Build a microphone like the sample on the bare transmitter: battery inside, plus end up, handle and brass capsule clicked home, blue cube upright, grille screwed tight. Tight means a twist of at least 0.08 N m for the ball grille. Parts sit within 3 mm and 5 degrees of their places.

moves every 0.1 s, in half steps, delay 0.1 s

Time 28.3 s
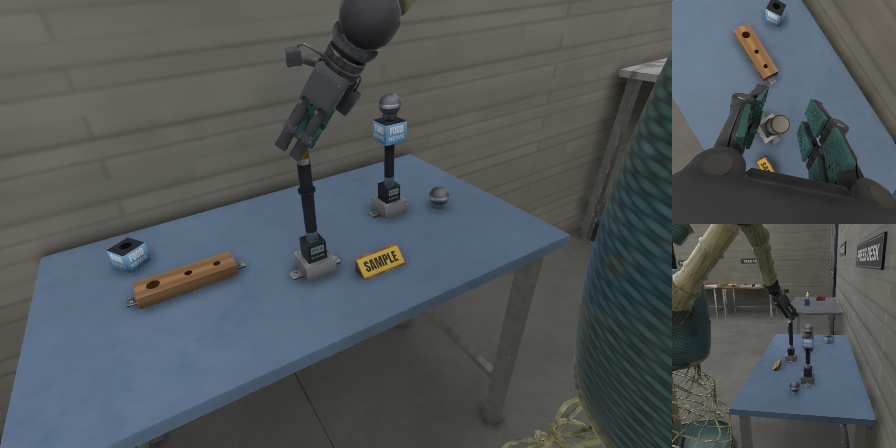C531 R479558418444581518531500595048e597437448

R500500500501502498500
Re494486479
hold
hold
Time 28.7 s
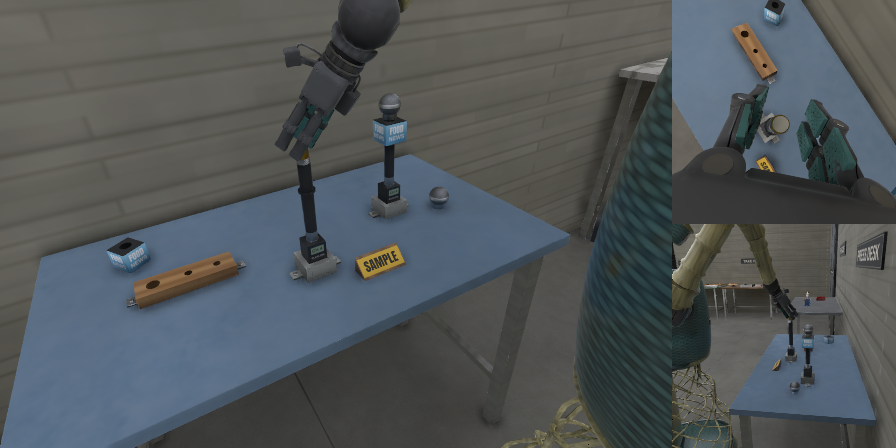C531 R479558418445581518531500595048e594430438

R500498500
hold
R493502499
R479508500
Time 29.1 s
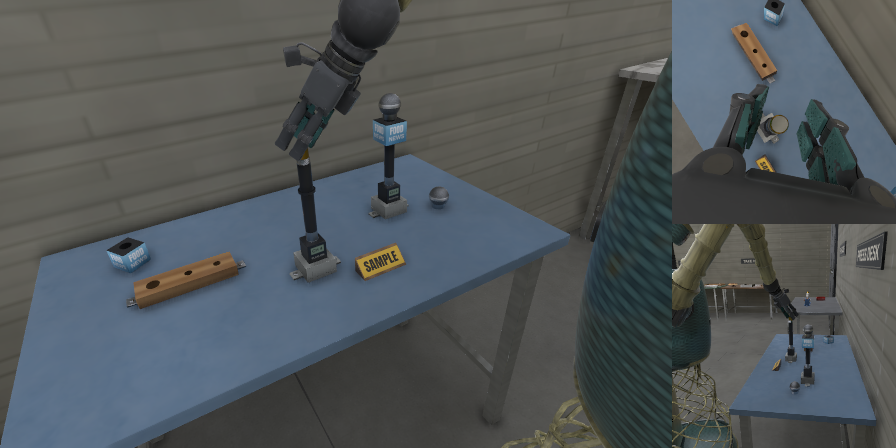C531 R479558418445581519531500595048e594430438

R453516503500502500505
R424524507
R403530510500504503504
R393534509500504503500
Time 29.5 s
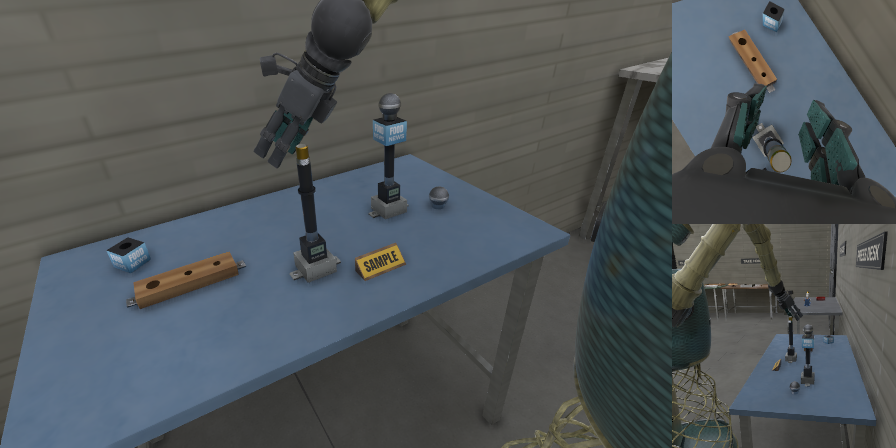C531 R467562420445581519533500595056e585433437

R390534510500504503504
R391532508500504503500e409546481
R391532508500504503504
R390532510503504503500
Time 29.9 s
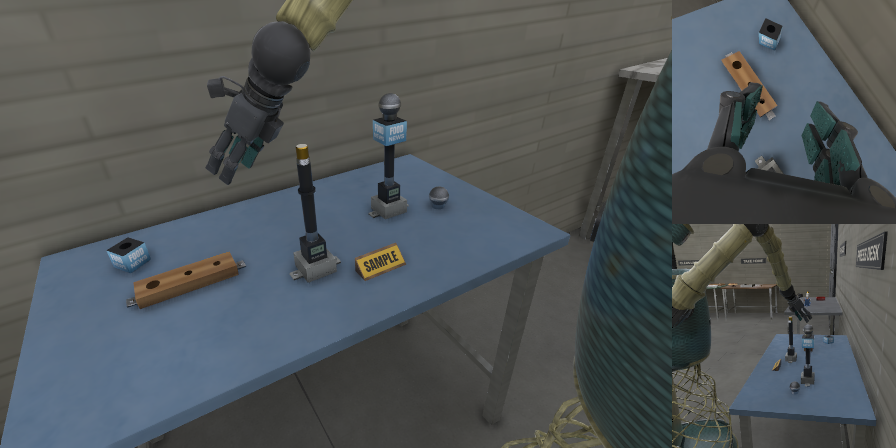C531 R444569422445581521536500593064e565443435

R390534510503504503503
R390534510500504503500
R392534511500504503504
R394536511502504504500
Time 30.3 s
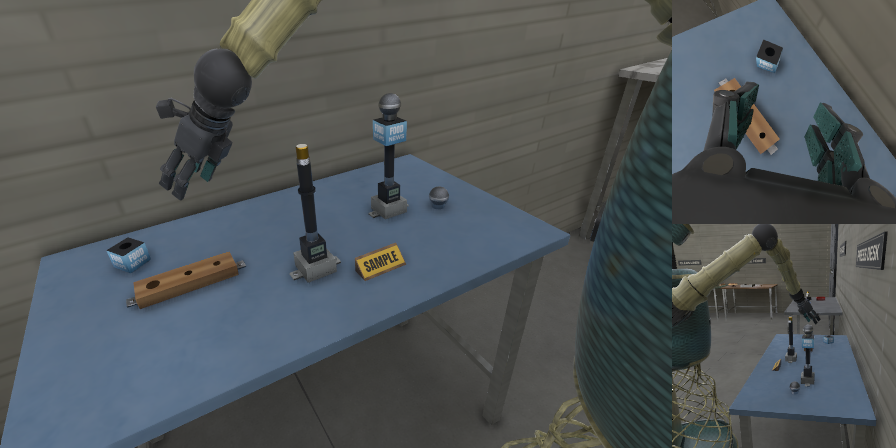C531 R423576424445581523538500592069e547456432

R396542509502504504504
R400550507500504503500
R405560507500504503504
R410568508502504504500
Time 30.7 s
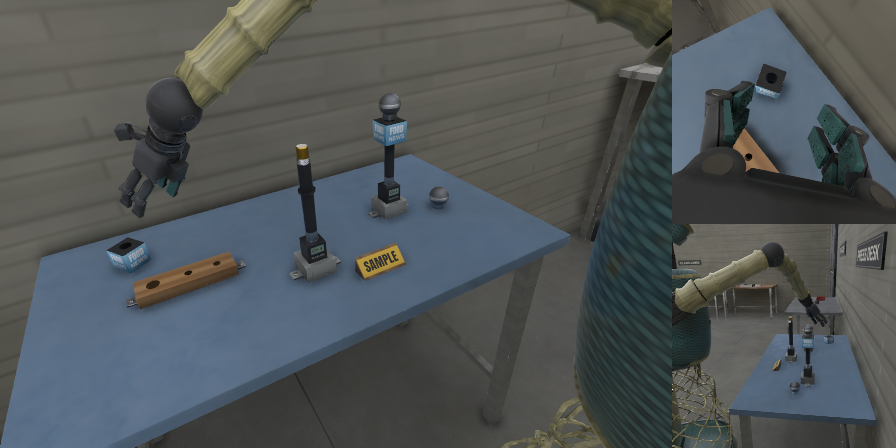C531 R401585427446580525541500591077e532475429

R414572506502504504503
R420572506502504504500
R431564505
R452544504
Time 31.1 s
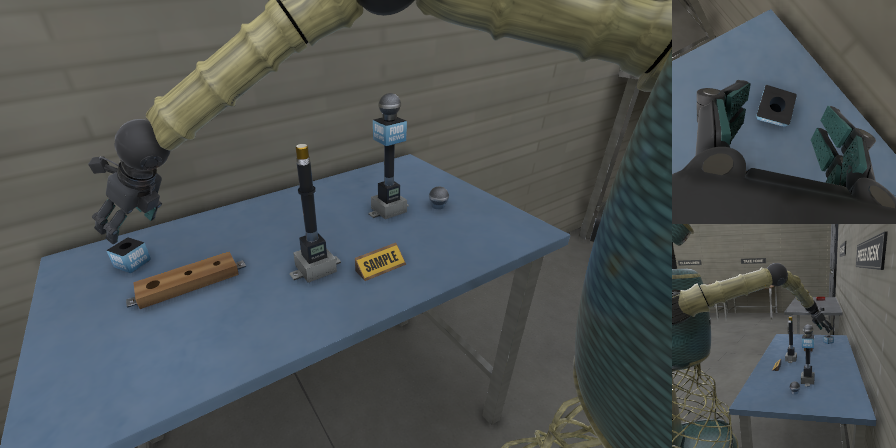C531 R381603429446579527545500590085e519498424

R472524502500502503500
R487508503
R497502500502500501500
hold
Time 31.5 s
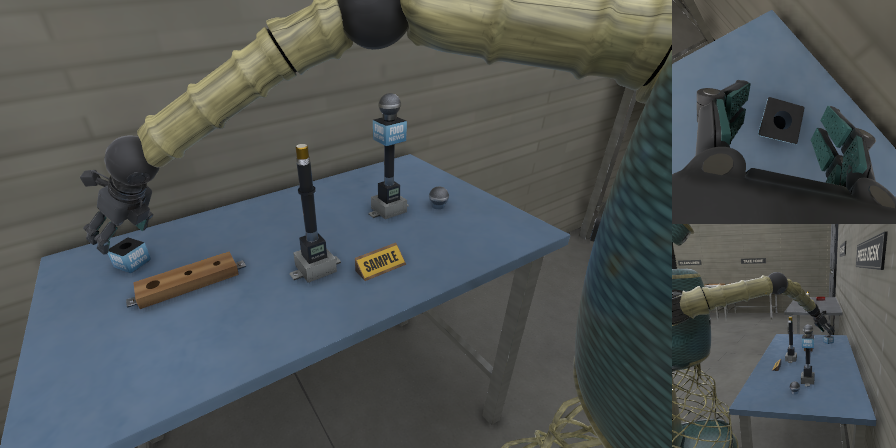C531 R375607430445579528546500589085e515510420

hold
R495514506
R489532509e489530488
R487552510e490544487
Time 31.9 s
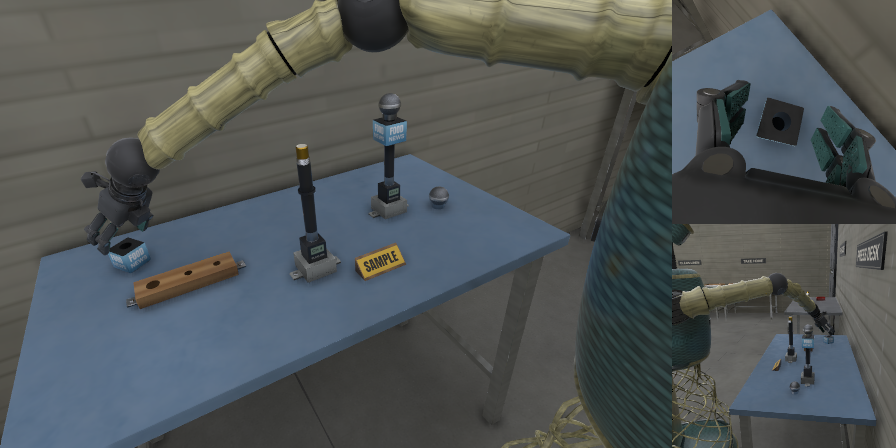C531 R375608430445579528545500589085e514511420

R487554510
R495548506
R499532502
R500514500
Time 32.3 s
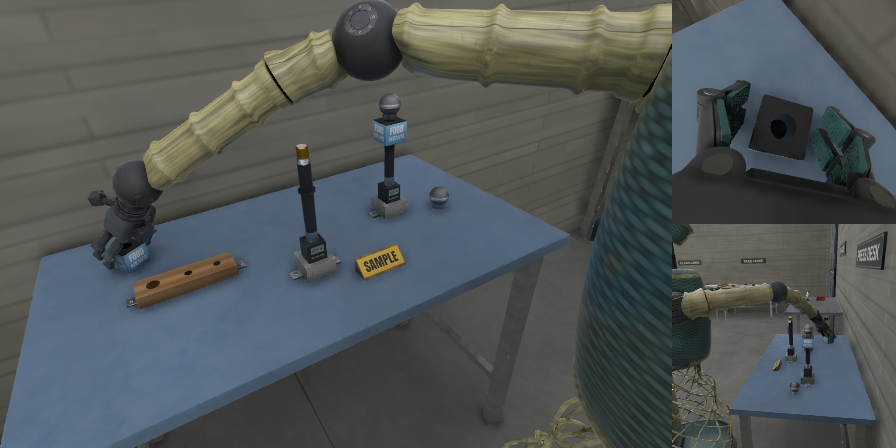C531 R373619432445579528545500589085e512521418

hold
hold
R500498500500500500468
hold
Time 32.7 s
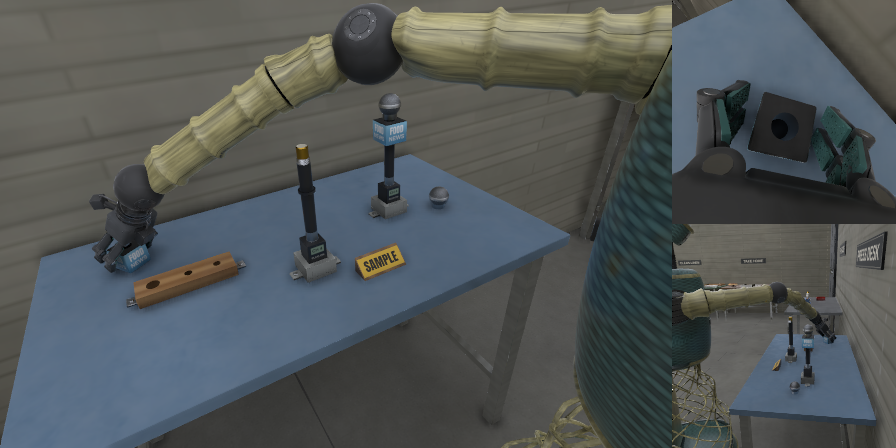C531 R373621432445579528545500589085e512522418

hold
hold
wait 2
R500500500500500500494
hold
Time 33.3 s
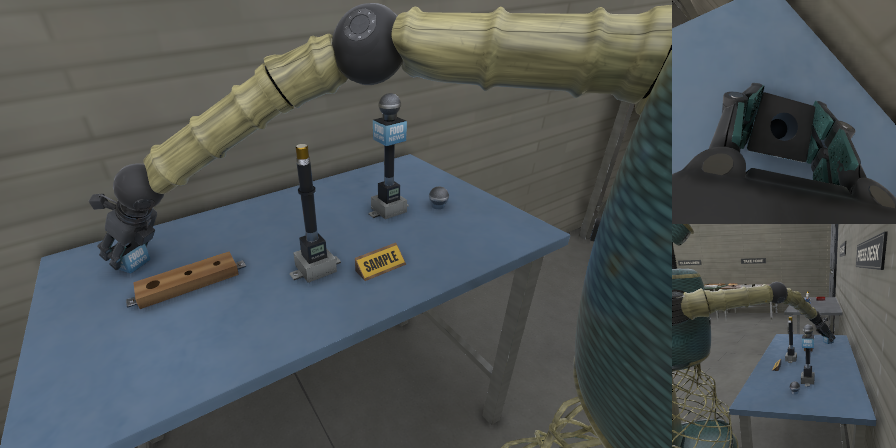C531 R373621432445579528545500589058e512522418

hold
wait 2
R500486500
R503468500
R511444499500502500500
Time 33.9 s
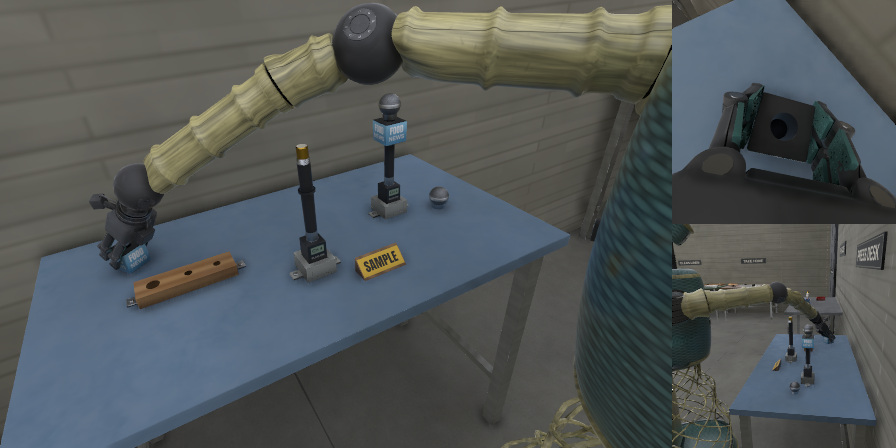C531 R373621432445579528545500589058e512522418

R524428496500504500500
R548422496500508500500
R570426494500512500500
R586428494501514498500
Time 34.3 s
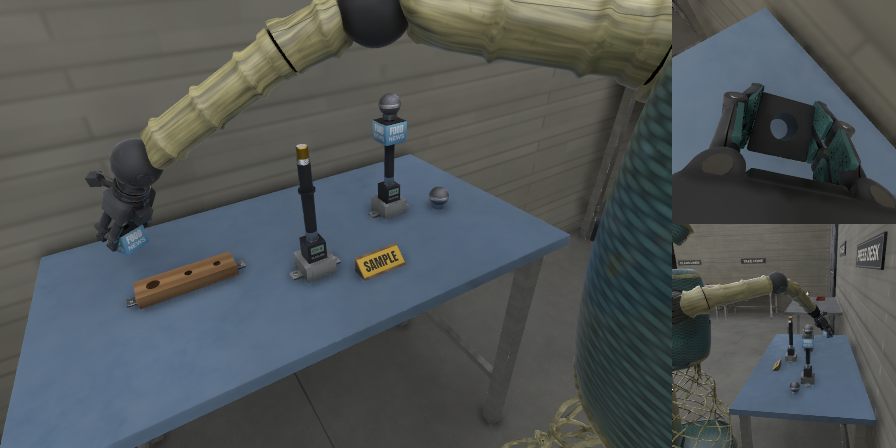C531 R378607432445578530548500588058e516506421

R591430491500516497500e542378496
R591432491500518497500e545386490
R591430491500518497500e547394490
R591430491500516497500e552398491
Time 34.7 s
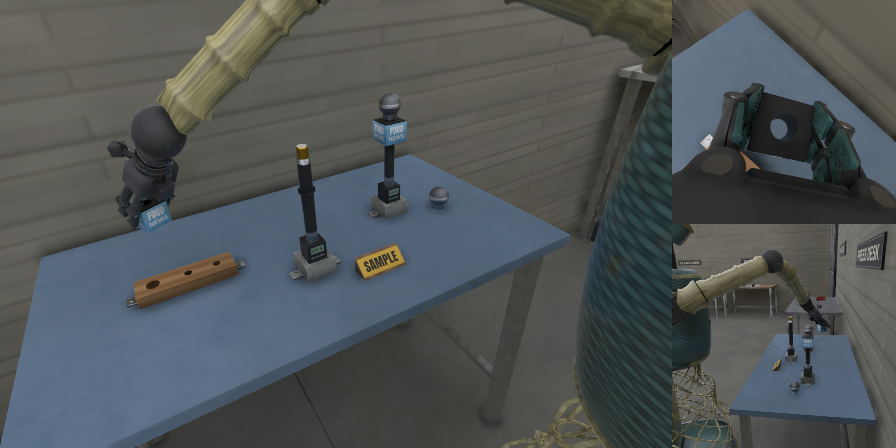C531 R396592429449578536557500582058e525479420

R591430491500516497500
R590430492498518499500
R590430489498518499500
R590430489500516497500
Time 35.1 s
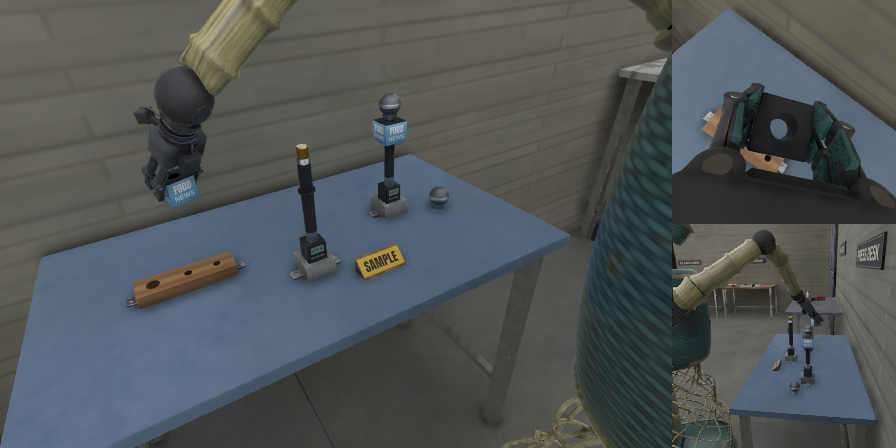C531 R413578427453578541565500576058e536458418

R590430489501516498500
R590432489501516498500
R591432491500518497500e569430480
R591436491500518497500
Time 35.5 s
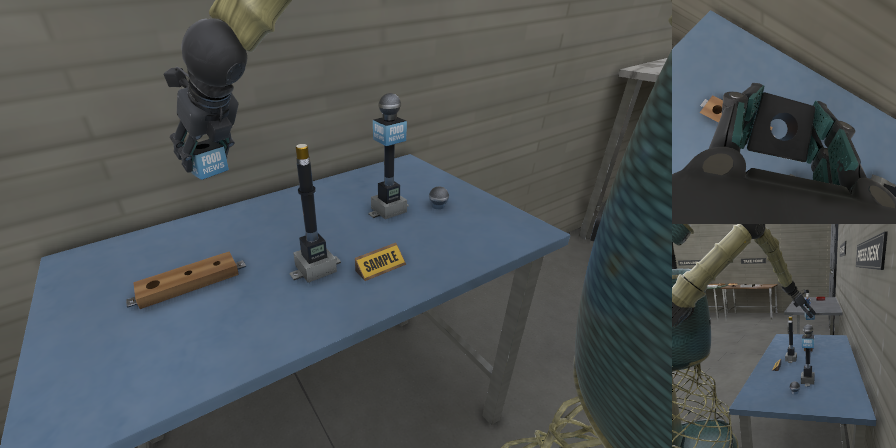C531 R433563425457578546574500568058e551441415

R594444490500516500500
R600458487500516500500
R604472488500518497500
R607486488500518497500
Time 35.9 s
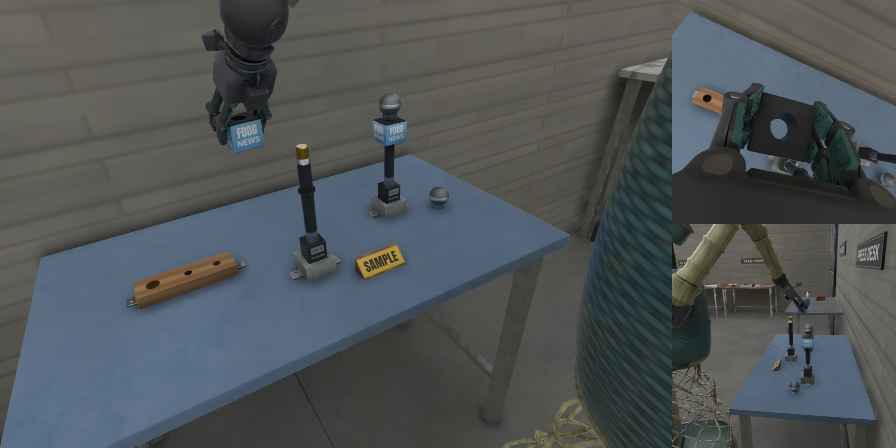C531 R453551423463578550581501559058e566427411

R601496488500516497500
R579500490501512498500
R551500496
R523502498498504499500
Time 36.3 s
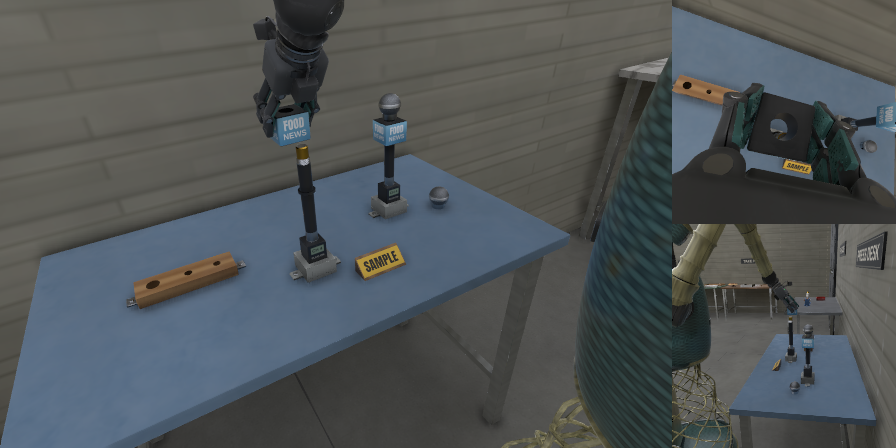C531 R476548420470578555588500548058e577420407

hold
hold
hold
hold
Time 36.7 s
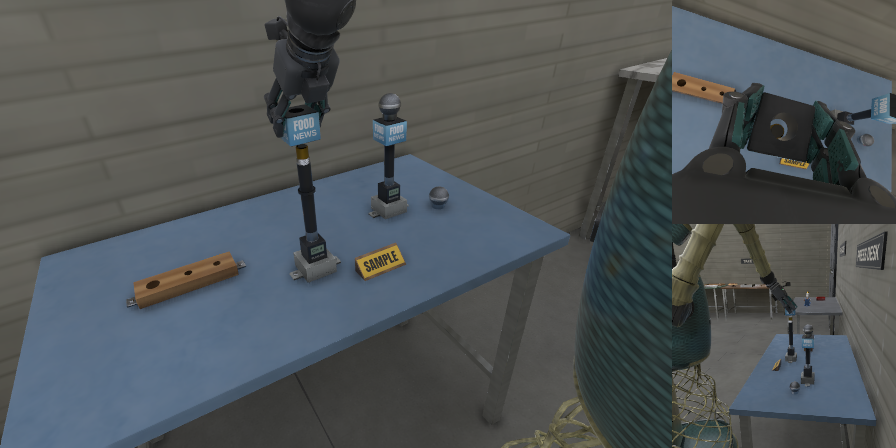C531 R479548420471579555588500547058e579419407

hold
R501508498
R504518498500502500500
R504526498
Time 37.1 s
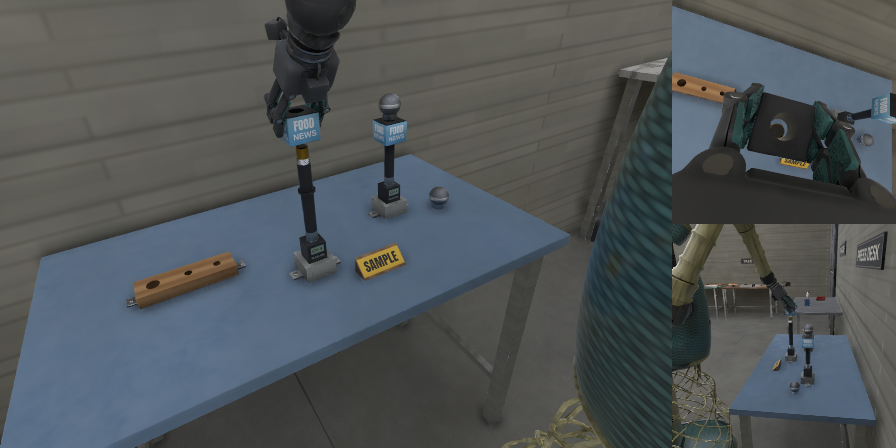C531 R479549419471579555588500547058e579419407

R501530498
R500532500
R500532500e473508488
R500532500e473508488
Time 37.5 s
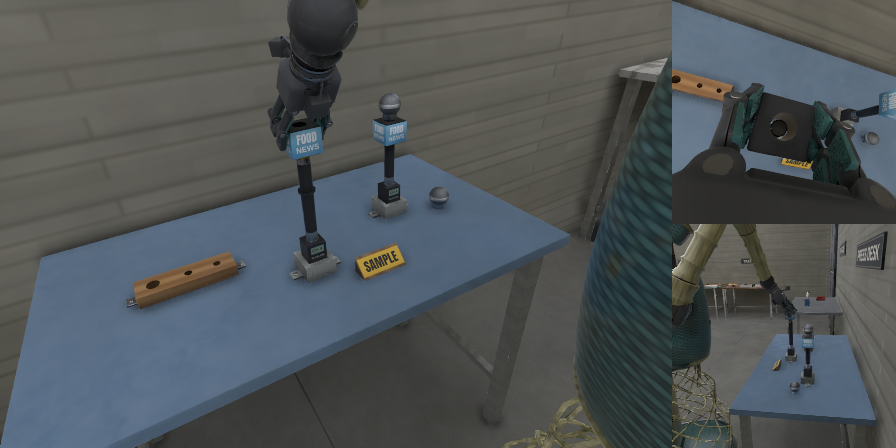C531 R479555419472579555589500546058e574421406

R500532497e474512494
R501540498e470518498
R500548500e464522499
R500544500e466522500
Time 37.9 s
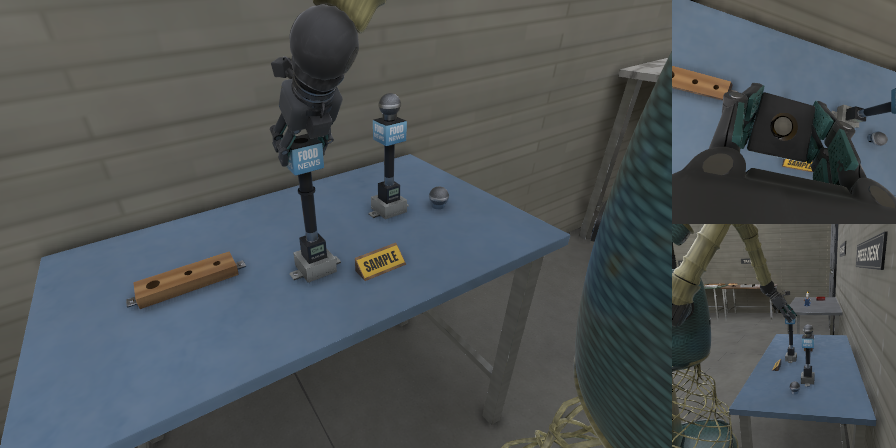C531 R479563419472579555589500546058e568424405

R500536500
R501528498
R501522498500500500528
R501514498
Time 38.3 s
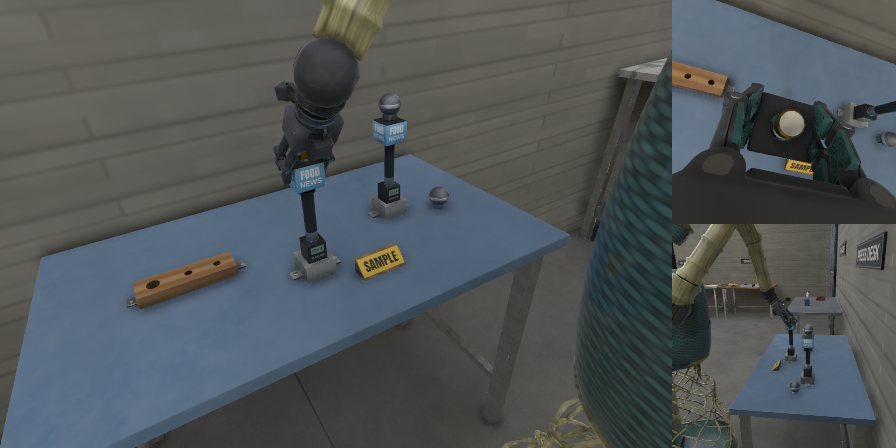C531 R479571419472579555589500546058e562427405

hold
hold
hold
hold
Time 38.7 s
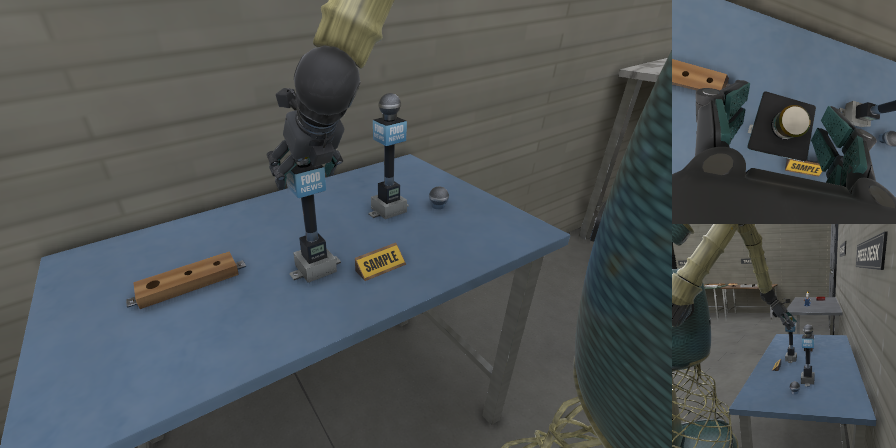C531 R479573419472579555589500546086e561428405

R506498487498496499500
R514496470497490497500
R530492449494482495500
R541492435490476494500
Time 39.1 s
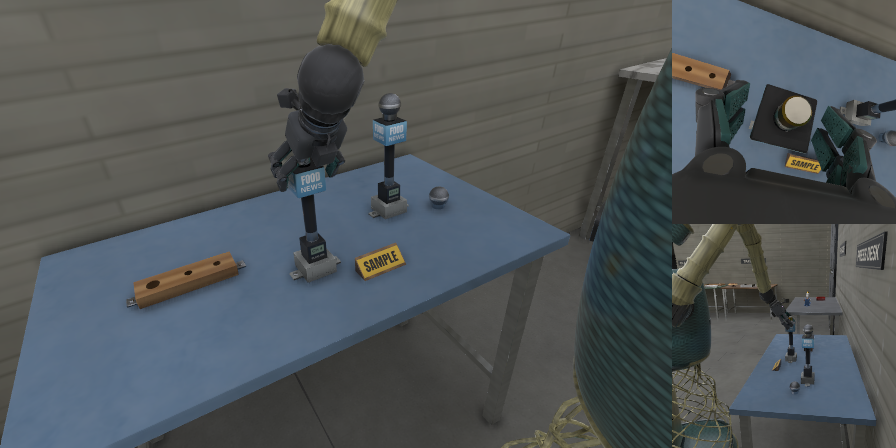C531 R481573416471580553587500549086e562427405

R554502451488472490500
R565512482489470488500
R574524518487468487500e560498566
R580532541487468487497e567504579
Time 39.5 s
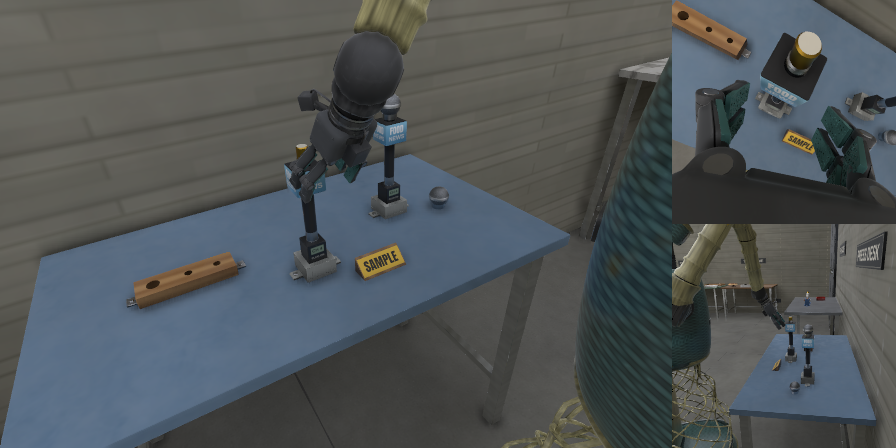C531 R492573406466585541576498565086e571424410

R583536554490468487500e570510582
R583536557490470487500e568512575
R583536557490470487500
R583536557492470485500
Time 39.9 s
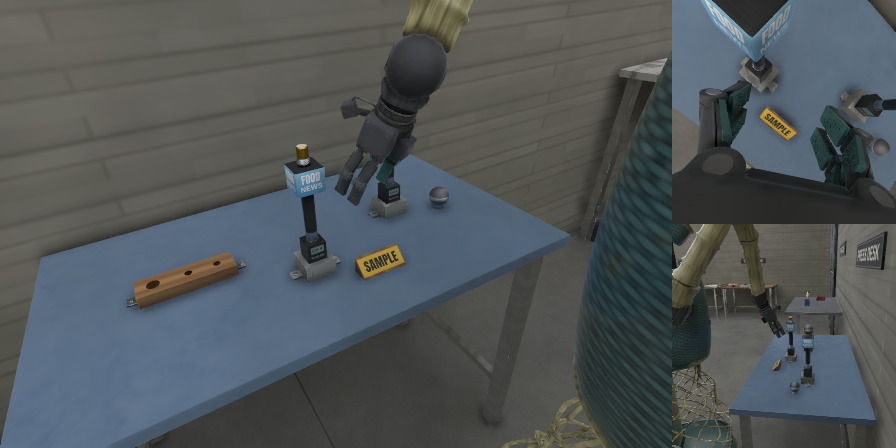C531 R509580417466591526557498582083e586426427

R582536558493470484500
R575532557492470485500
R557526550495476488500e492484469
R539522543498482490500e461480447
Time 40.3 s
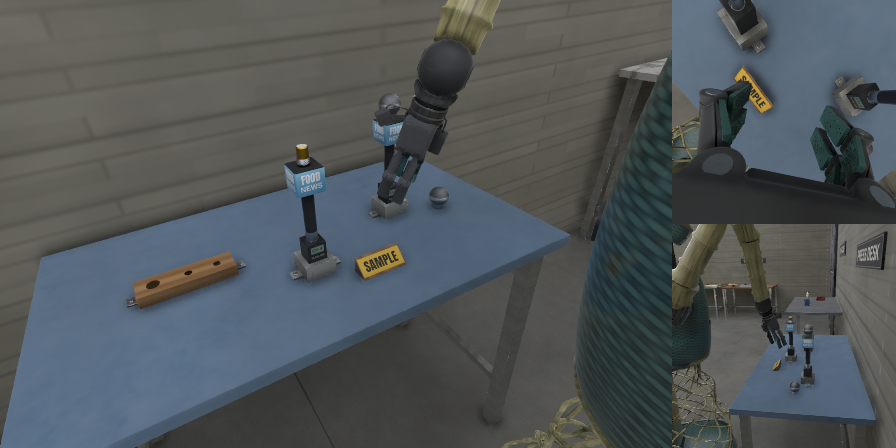C531 R527588429471595512537499593083e597426435

R532520540499484489500e432480425
R532518543499484489500e403486401
R534520552501482490500e382498398
R538524561500478487500e387518420
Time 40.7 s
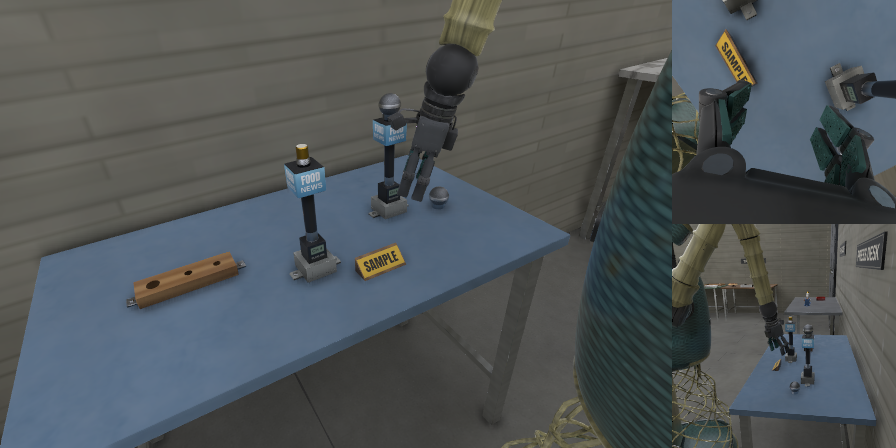C531 R534592437475597507525499597083e585423421

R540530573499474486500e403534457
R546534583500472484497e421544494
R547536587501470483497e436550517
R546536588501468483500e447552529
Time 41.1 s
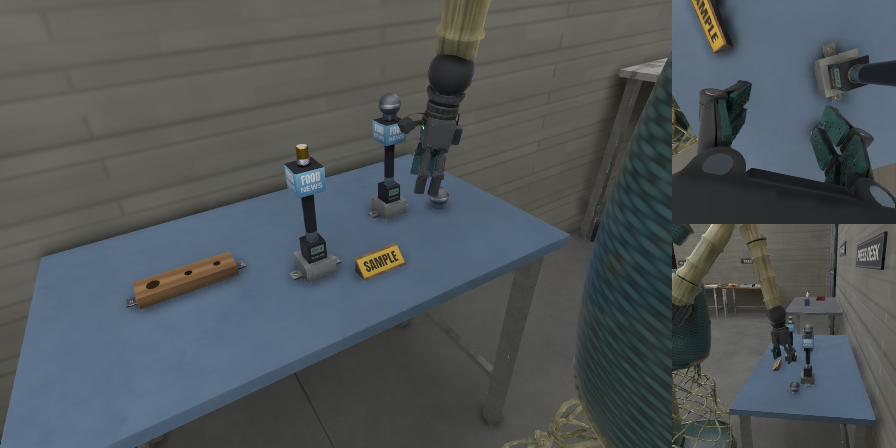C531 R544599454484599502505499600080e565429412

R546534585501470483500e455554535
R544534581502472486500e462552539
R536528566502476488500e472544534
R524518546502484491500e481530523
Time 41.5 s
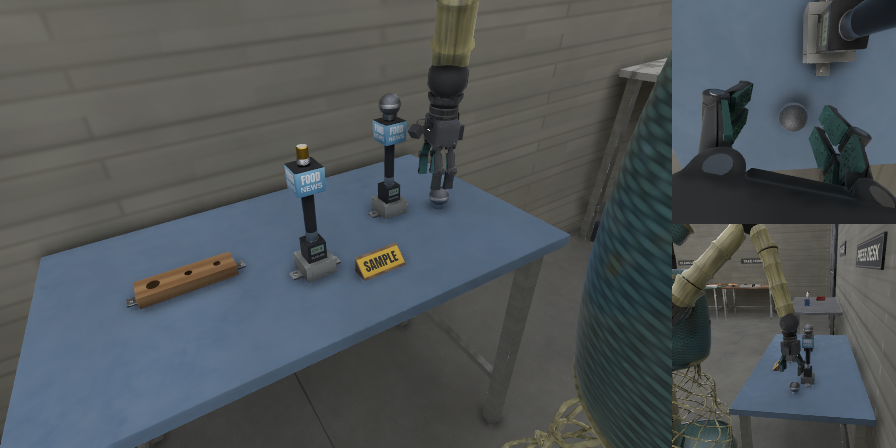C531 R553606470494600500484499599080e555440420

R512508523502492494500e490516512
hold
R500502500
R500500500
